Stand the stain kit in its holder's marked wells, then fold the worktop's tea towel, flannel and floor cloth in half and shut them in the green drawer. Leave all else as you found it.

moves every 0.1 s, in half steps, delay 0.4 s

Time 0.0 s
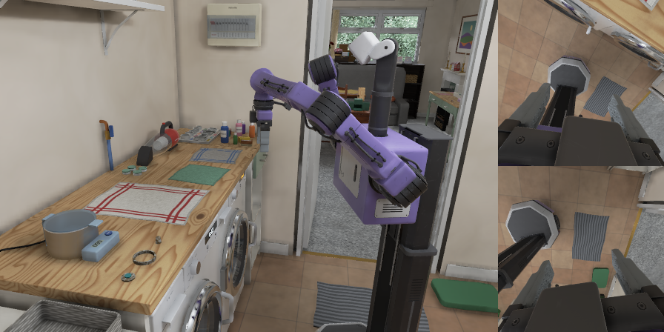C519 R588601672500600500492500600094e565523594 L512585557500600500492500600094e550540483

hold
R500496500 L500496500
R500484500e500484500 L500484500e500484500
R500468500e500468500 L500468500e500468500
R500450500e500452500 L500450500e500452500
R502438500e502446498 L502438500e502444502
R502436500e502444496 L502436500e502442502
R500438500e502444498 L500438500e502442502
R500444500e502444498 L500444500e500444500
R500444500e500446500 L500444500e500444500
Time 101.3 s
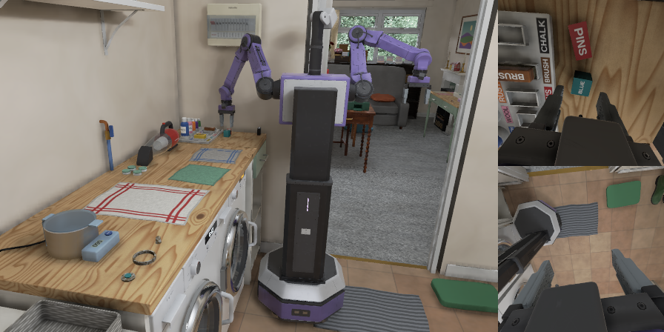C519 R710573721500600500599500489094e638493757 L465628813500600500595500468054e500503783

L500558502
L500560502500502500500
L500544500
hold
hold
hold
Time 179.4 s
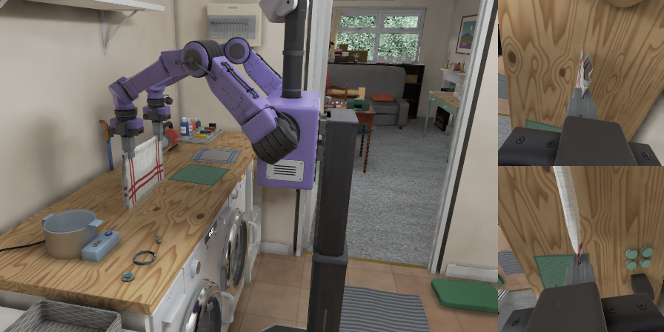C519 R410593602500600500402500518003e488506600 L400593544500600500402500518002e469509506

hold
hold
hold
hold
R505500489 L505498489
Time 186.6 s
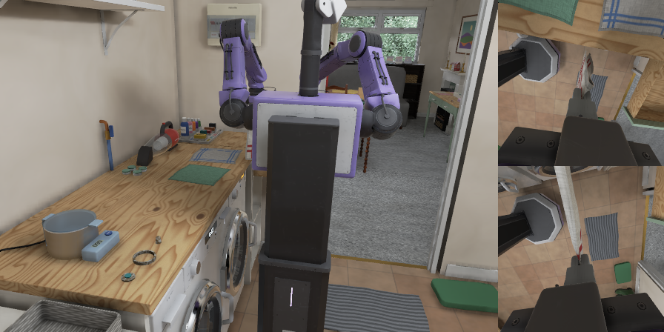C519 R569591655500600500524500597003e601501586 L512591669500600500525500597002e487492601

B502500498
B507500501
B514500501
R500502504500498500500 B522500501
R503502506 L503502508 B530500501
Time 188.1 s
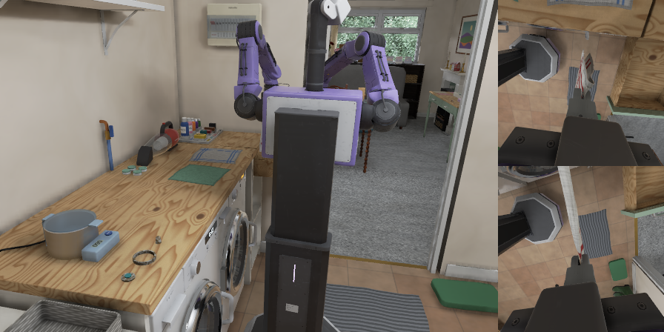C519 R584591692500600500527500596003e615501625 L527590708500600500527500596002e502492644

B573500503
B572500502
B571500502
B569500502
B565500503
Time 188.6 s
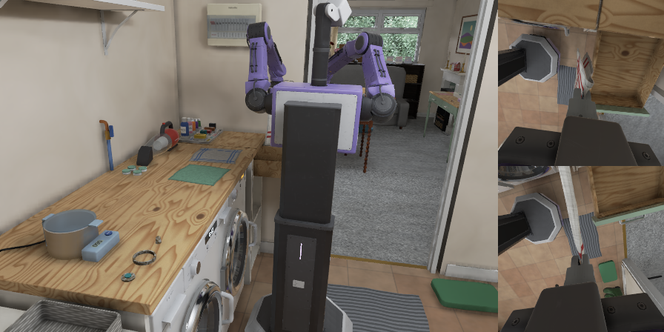C519 R594591733500600500526500597003e625501663 L537591748500600500527500596002e511492681

B561500502
B556500502
B551500502
B545500502
B539500501
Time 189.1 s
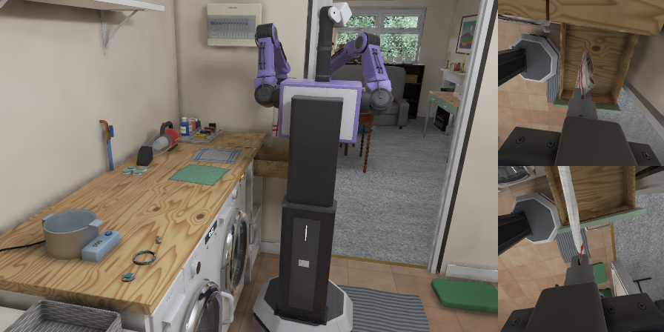C519 R603591768500600500525500597003e634501697 L546591783500600500526500597002e520492715

B532500501
B524500501
B516500500
B509500500
hold
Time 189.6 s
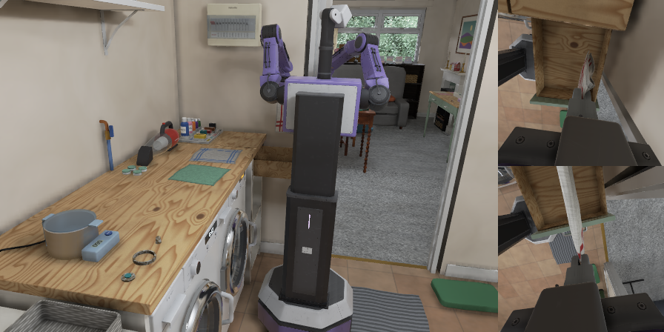C519 R608591789500600500525500597003e639501720 L551591804500600500525500597002e526492737

hold
hold
hold
hold
hold
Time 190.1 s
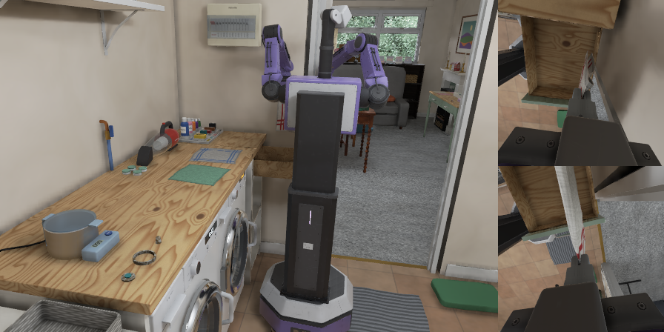C519 R609591795500600500524500597003e640501725 L552591809500600500525500597002e527492741

hold
hold
hold
hold
hold
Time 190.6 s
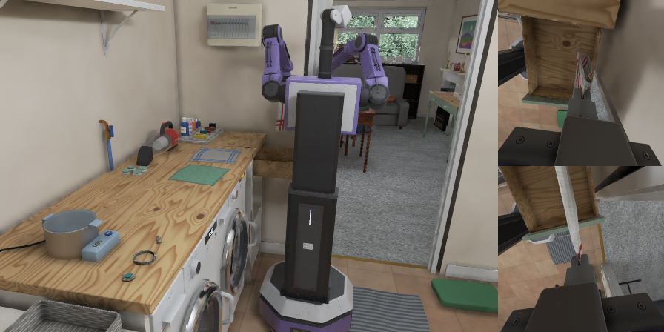C519 R609591794500600500525500597003e640501725 L552591809500600500525500597002e527492741

hold
hold
hold
hold
hold
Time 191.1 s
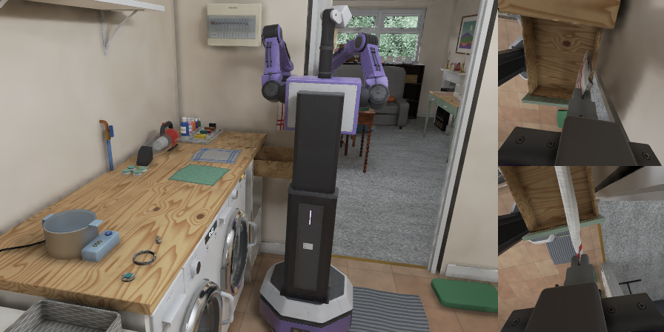C519 R609591794500600500525500597003e640501725 L552591809500600500525500597002e527492741

R500500500
hold
hold
hold
hold
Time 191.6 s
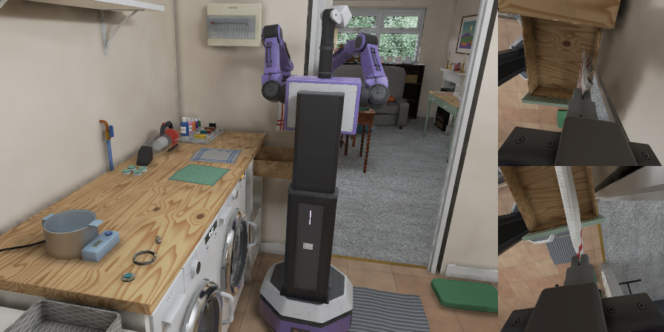C519 R609591794500600500525500597003e640501725 L552591809500600500525500597002e527492741

hold
hold
hold
hold
hold
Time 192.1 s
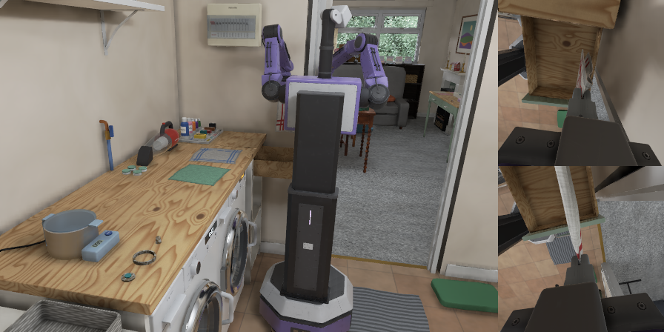C519 R609591794500600500525500597003e640501725 L552591809500600500525500597002e527492741

hold
hold
hold
hold
hold
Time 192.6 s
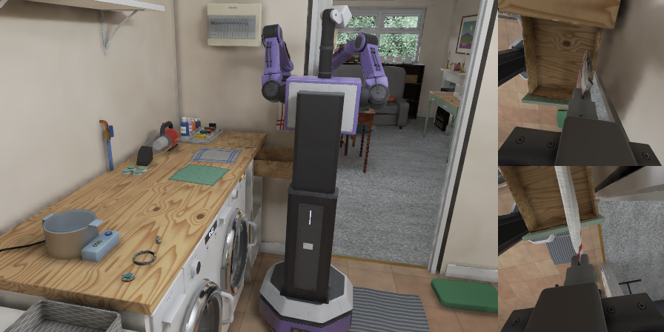C519 R609591794500600500525500597003e640501725 L552591809500600500525500597002e527492741

hold
hold
R494502505 L494502505
R489504511e504512516 L487504509500498500500
R480508518500498500500e507520525 L477508514
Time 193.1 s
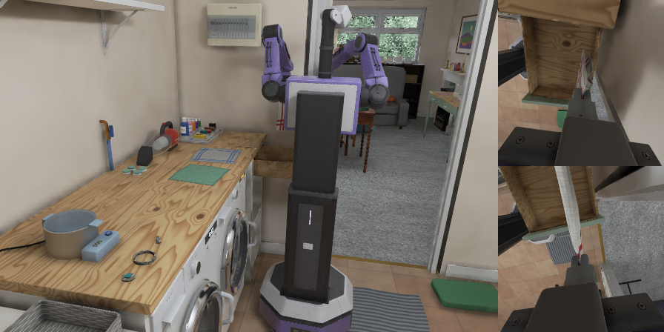C519 R609591794500600500525500597003e640501725 L552591809500600500525500597002e527492741

R474512525 L472512519500496500500
R469514529500496500500 L466514521
R465514532e489532533 L462516524500496500500
R465516532500496500500e494538537 L462516524
R467518531e494540537 L464520524500496502500
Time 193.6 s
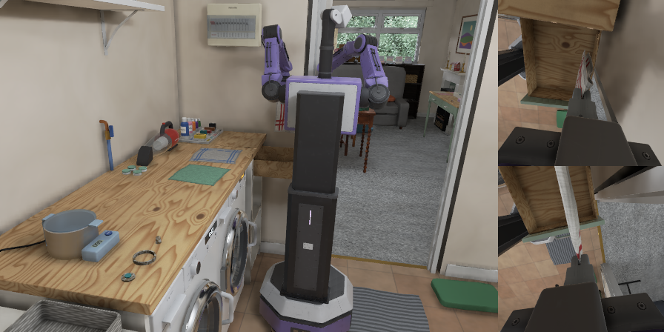C519 R606592797500600500524500597003e641504728 L549592811500600500524500597002e526493743

R473526529500496500500e496542537 L470526523
R477532528e499542534 L476532522
R484540522e501538530 L484540520500498500500
R492544517e505536528 L491544515
R497542512e508530521 L497542510
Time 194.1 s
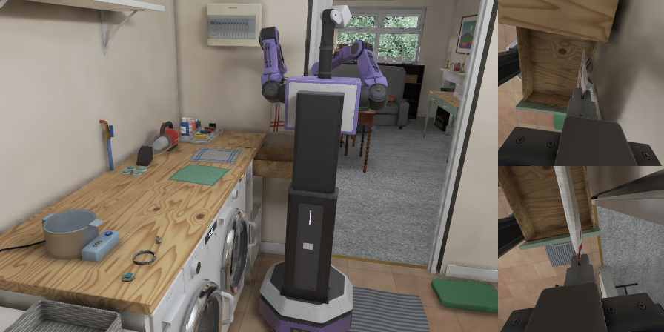C519 R599596804500600499521500598003e639512736 L541596817500600500521500598002e524496748

R501538508e510526519 L501536506
R503530506 L502528504
R502522504 L502520504
R500512502 L500512502
hold
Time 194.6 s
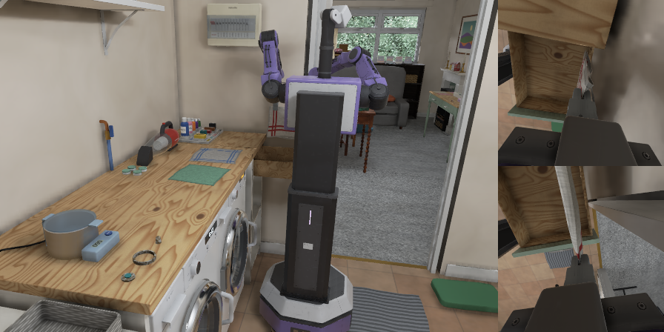C519 R597605807500600499521500598003e640519741 L540605819500600500520500598002e524499754

hold
hold
hold
hold
hold
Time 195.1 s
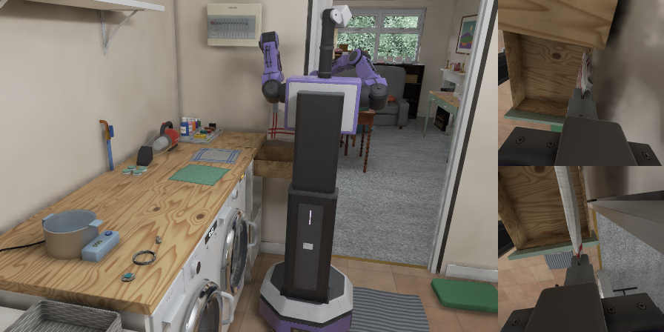C519 R597607808500600500521500598003e640521743 L540607820500600500521500598002e524500755

L500500500
hold
R502500500
R502508500e502510500 L500508500e498510500
R502522500e502524500 L500522500e498524500
R500540500e502540500 L500540500e498540500
R500556500e500550500 L500554500e500550502
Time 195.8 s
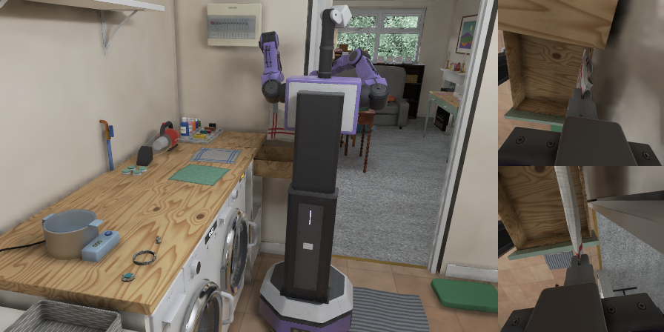C519 R597607808500600500520500598003e640521743 L540607820500600500521500598002e524500755

R500566500e498556502 L500564500e503556506
R500562500e498556502 L500562500e502556504
R500556500e500554500 L500558500e502554502
R500550500e502552500 L500552500e500552498
R500550500e502550498 L500550498e500552498
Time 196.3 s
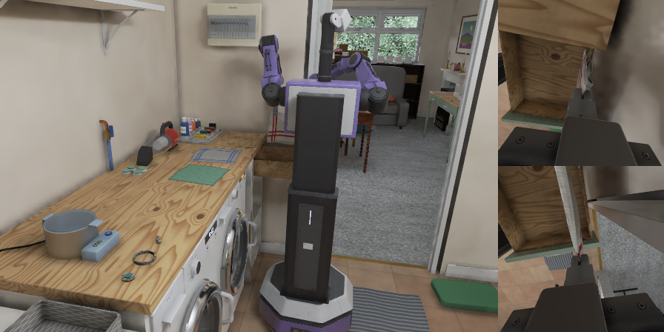C519 R597616808500600500520500598003e640529743 L540615820500600500521500598002e524508756

R500550500e500550500 L500550498e500552498
R500552500e500550500 L500550500e500552498
R500550500e500550500 L500552500e500552500
R500550500e502550500 L500550500e500552500
R500544500e502548498 L500544500e498548496
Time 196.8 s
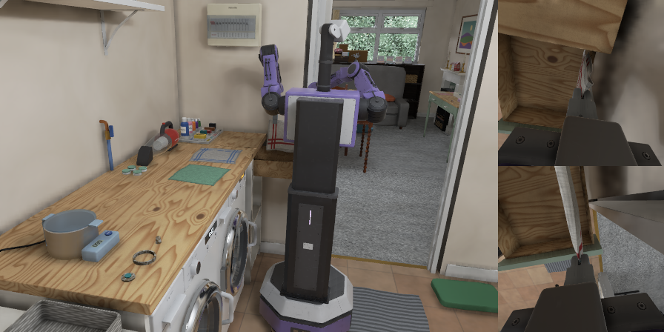C519 R597626808500600500520500598003e640540743 L540626820500600500521500598002e524519756

R502530500e502538496 L500530500e497540492
hold
hold
R500500498
hold
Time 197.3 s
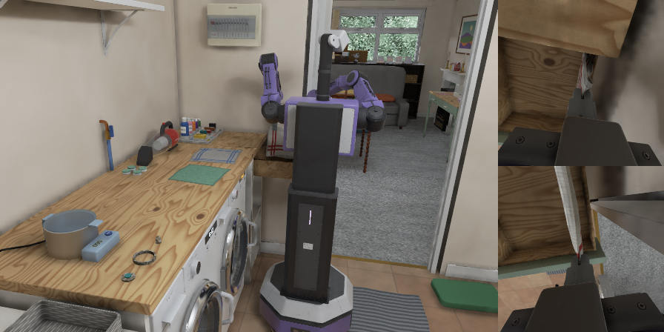C519 R597637808500600500521500598003e640550743 L540637820500600500521500598002e524530756

hold
hold
hold
hold
R500508498 L500506496
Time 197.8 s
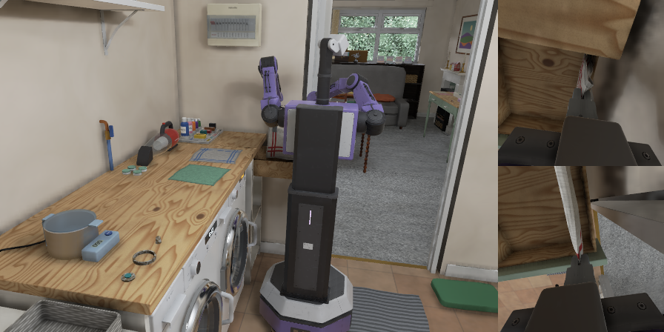C519 R597637808500600500520500598003e640551743 L540637820500600500521500598002e524531755

R500514496 L499514494
R499524492 L497524492
R499528488 L497528488
R496530480 L494528480
R495528472 L493528473
R493524469 L493526467
R493524467 L493524467
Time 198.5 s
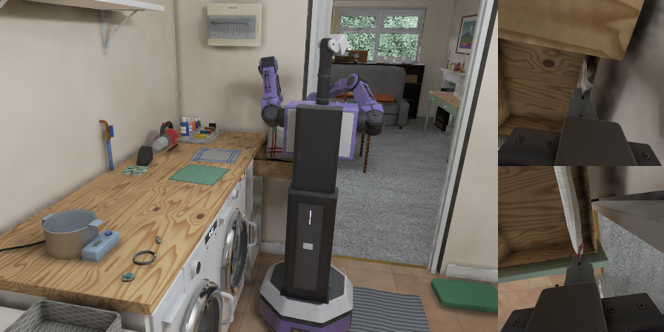C519 R597640807500600500520500598003e640552743 L540640819500600500521500598002e524532756

R492524465 L492522465
R494524464e510494497 L492522465
R494524464e518498500 L493524467
R495524466 L495526466
R495526468 L495528468
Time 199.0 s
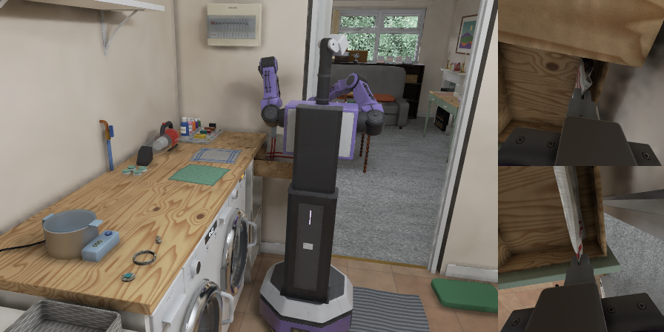C519 R596646801500600500520500598003e639550742 L538646813500600500521500598002e524531755

R495528470 L493530469
R493530471 L493530471
R493532471 L493530473
R495532470 L493530473
R495532470e502506504 L495530472
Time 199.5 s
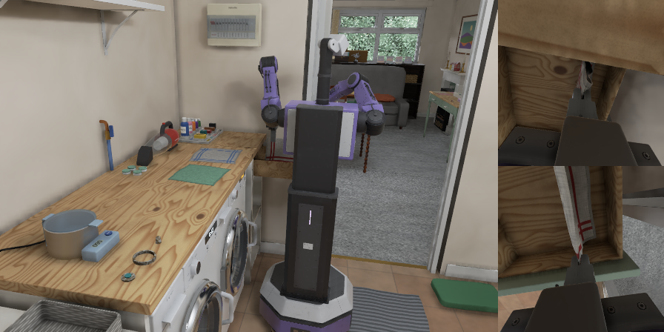C519 R594651794500600500520500598003e641550742 L537651806500600500521500598002e524531755

R495530470e509510507 L495530470
R495530470e509510507 L495530470
R495530470 L493532471
R495532472e501510506 L493532471
R495532470e505512508 L493532471
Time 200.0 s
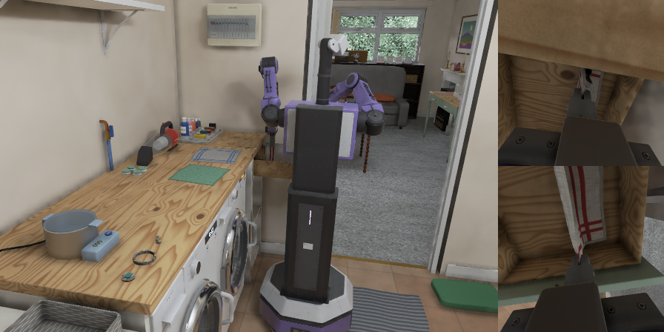C519 R593658788500600500520500598003e640551742 L536657800500600500521500598002e525532756

R493532473e505512508 L493530473
R495530470e505514508 L495530472
R495530470e505516510 L495530472
R495530470e503514508 L493532471
R495530470e503516510 L493530471
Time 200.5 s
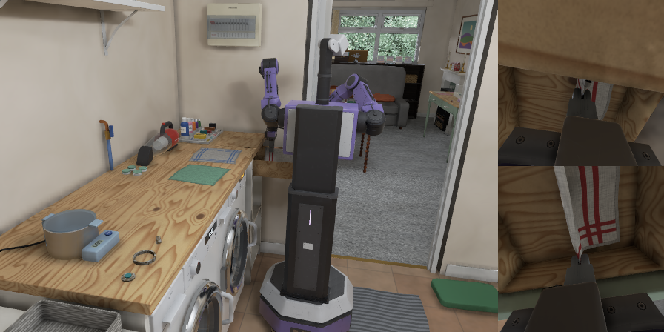C519 R592665782500600500521500598003e640553744 L534665793500600500521500598002e526534759

R493532473e503518510 L493530471
R495532472e501518508 L493530471
R495532470e501518508 L495530472
R495530470e505520510 L495532470
R495530470e507524511 L495532470
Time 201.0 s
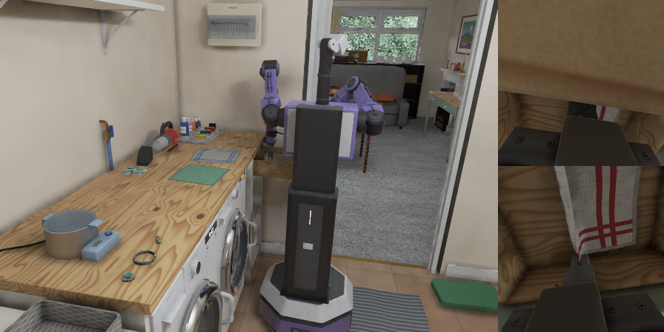C519 R591671776500600500520500598003e641557746 L533671788500600500521500598002e527536762

R495530470e509528513 L493532473
R493530473e509528513 L493530473
R493530473e509530513 L493528471
R495526472e507524509 L495524472
R495520474e507520507 L495520474
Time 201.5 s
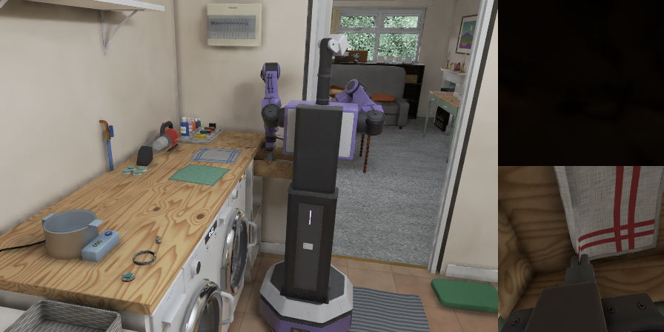C519 R589678769500600500520500598003e642561748 L532678782500600500521500598002e529540766

R496514478e507514505 L496514478
R496510482e509514505 L496510482
L497506490
hold
hold
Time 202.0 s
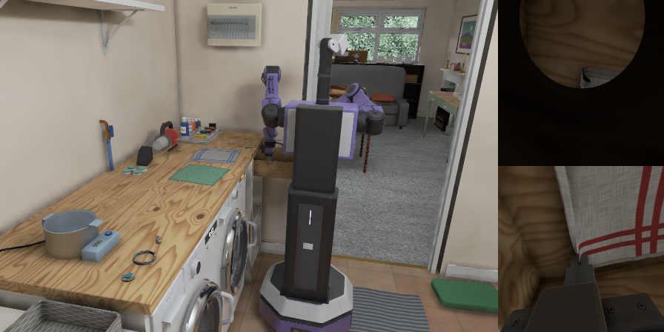C519 R588683765500600500520500598003e643566750 L531683777500600500521500598002e530544769

hold
R500500496500500500540 L500500498500500500540
R500500496500500500540 L500500496500500500540
R499500494500500500540 L499500494500500500540
R499500494500500500527 L499498494500500500530
R499500494 L499498494
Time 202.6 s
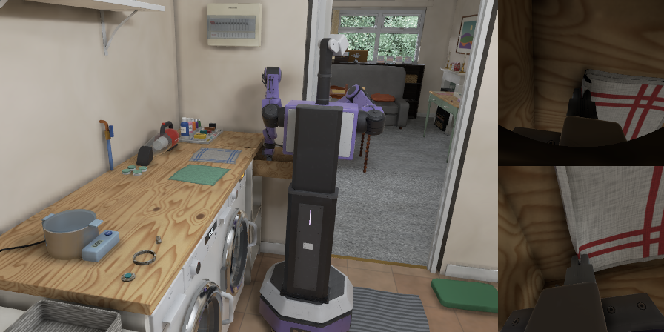C519 R588684763500600500520500598008e644568750 L530684775500600500520500598005e531545769

R499500494 L499500494
hold
L500500496
hold
hold
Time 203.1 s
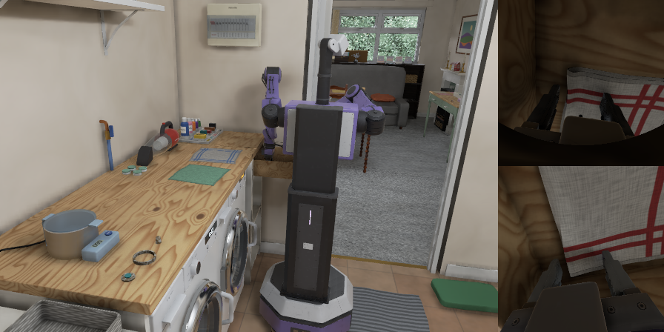C519 R588684761500600500520500598066e643567750 L530684774500600500520500598066e531545769

hold
R500480502502500502494 L500482504502500500494
R501458508 L501460508
R500434516 L504436516
R498418524e533466487 L509420525
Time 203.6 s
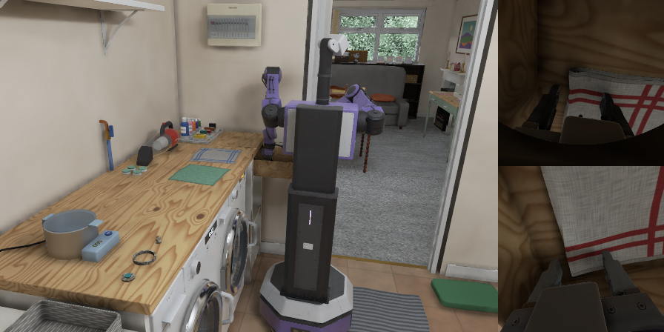C519 R587684761500600500520500598066e643567750 L530684773500600500520500598066e531545769

R498406538 L513408535
R499400550 L517402547
R498400557 L517398553e476444424
R496400561 L518398557e477454430
R494402565 L520400558e480464440
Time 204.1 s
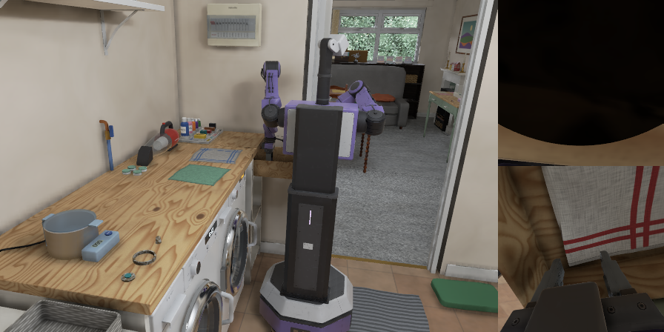C519 R587669766499600501520499598060e648560748 L531669778500600501520499598060e528534759

R493402567 L520402560e485474449
R493404569 L522404562e490480457
R493406567 L522406562e493486467
R492414563 L520414558e496492476
R493424555 L517424551e496494484
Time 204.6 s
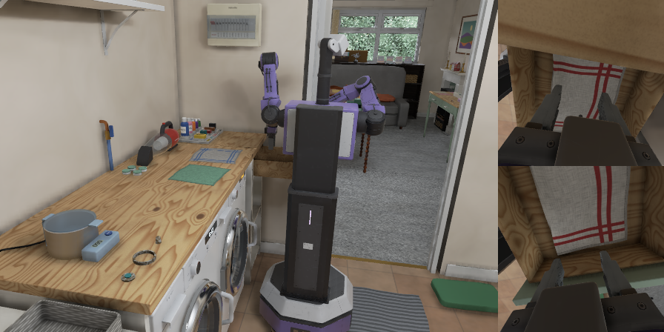C519 R586648779499600501520499598060e653555745 L535648790500600501521499598060e524524744

R496442543 L514442539e499496492
R497456532 L511456529e500498496
R498474518 L508474517e500500498
hold
L500496502
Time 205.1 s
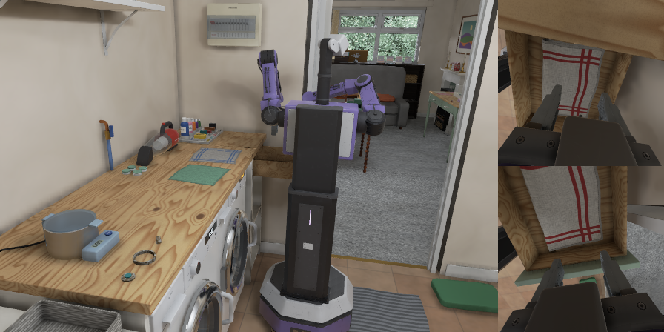C519 R585632791499600501520500598060e651553744 L539633800500600501521499598060e523522739

hold
hold
hold
B499500501
B492500501
B480500500
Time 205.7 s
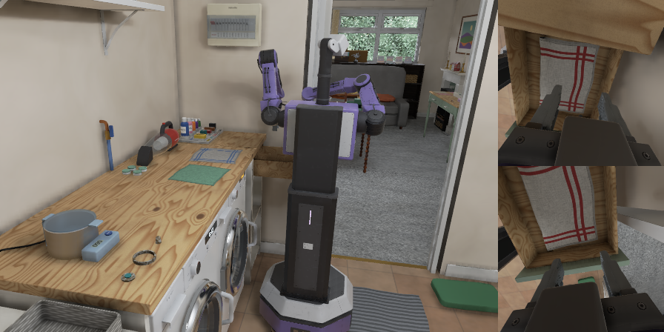C519 R585629793499600501520499598060e650553744 L540629802500600501521499598060e522522739

B474500500
B480500500
B492500501
R503504510 B499500505
B501500511
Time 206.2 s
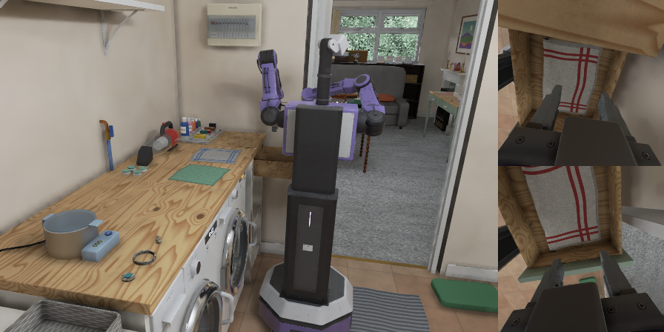C519 R583629785499600501520499598060e648553737 L538629794500600501520499598060e521522732

B501500518
B500500525
B500500532
R498498498 B500500538
R498502504 L498502504 B500500543
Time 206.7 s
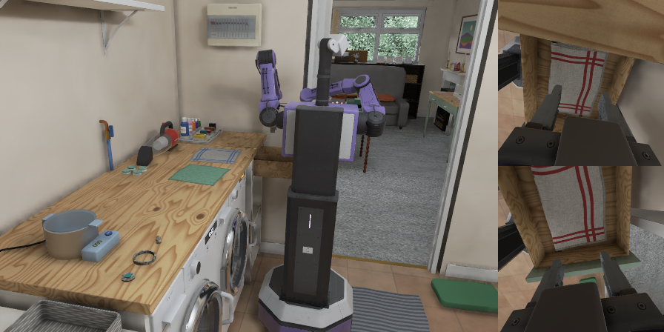C519 R579630785499600500517500599060e646553737 L533630793500600500517500599060e519522728

B500500548
L498500498 B500500553
B500500558
B500500563
B500500568
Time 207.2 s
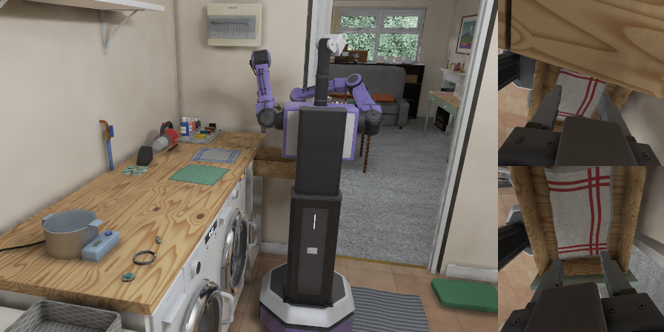C519 R561629783499600500501500600060e636553746 L515629783500600500501500600060e511522719

L500500500 B500500571
B500500575
B500500578
B500500581
R500500498 L500500498 B500500583
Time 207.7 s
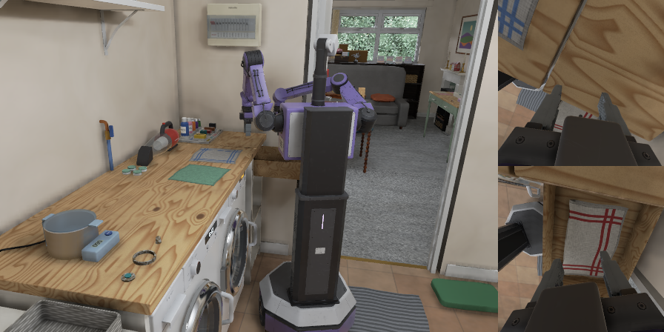C519 R534629774499600500477500597060e616553757 L489629763500600501477499597060e501522700

B500500585
B500500586
B500500587
B500500587
B500500587
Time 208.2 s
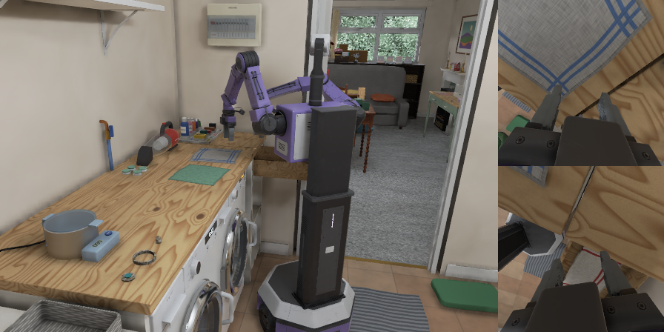C519 R508629757499600500451500587060e589553763 L467629735500600500451499587060e496522675

B500500586
B500500585
B500500583
B500500581
B500500579
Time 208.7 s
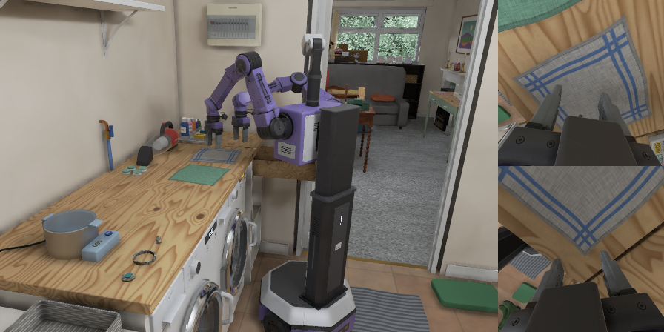C519 R484629729499600500426500567060e559553761 L453629695500600500426499567060e499522648

B500500576
B500500572
B500500568
B500500564
B500500559
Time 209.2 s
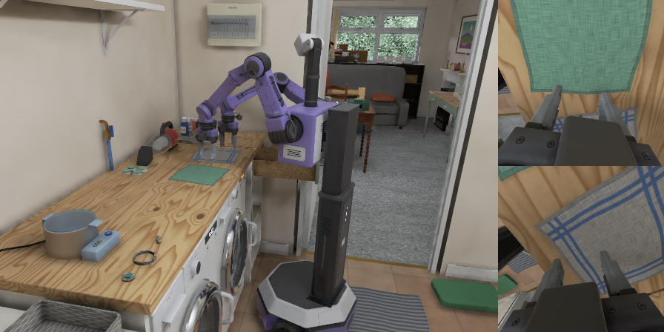C519 R471629698499600500409499542060e534553750 L452629656500600500410499543060e510522625

B500500554
L500498502 B500500549
B500500543
B500500537
R500500502 L500500502 B500500531
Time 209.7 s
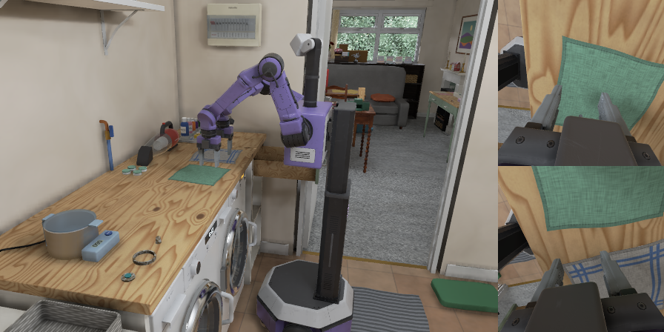C519 R468629670499600500402499519060e517553737 L459629625499600500402499519060e522522610

B500500526
B500500519
R500498502 L498500502 B500500513
R500498504
hold
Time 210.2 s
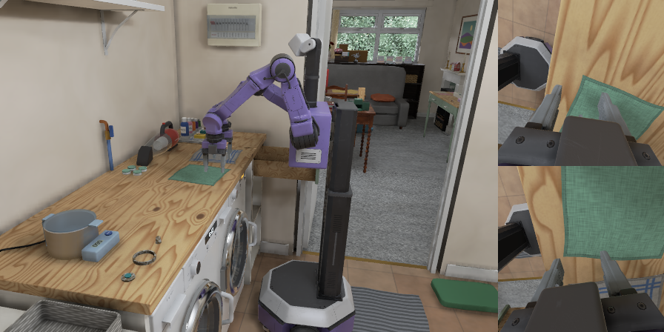C519 R469629656499600499400499507060e509553728 L466629610499600500400499507060e531522602

hold
hold
hold
R492502505500504500506 L488502505500504500506
R483504512500508500500 L473504513500506500500
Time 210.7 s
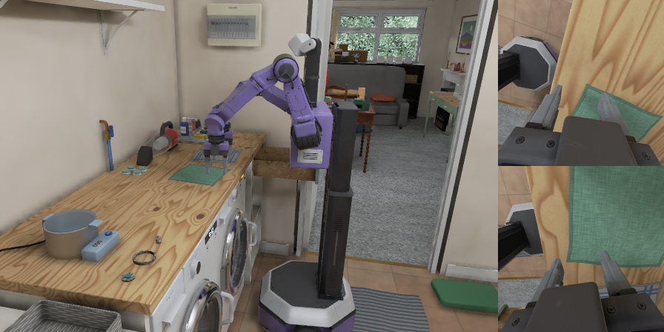C519 R469629655499600499400499505060e507553727 L466629609499600500400499505060e532522601

R470506521500512500500 L456506522500510500500
R461508528500514500500 L443506530500514500500
R455510531500518500500 L433508535500516500500
R451512533500520500500 L427510537500518500500
R449512535500522500500 L425510538500518500500
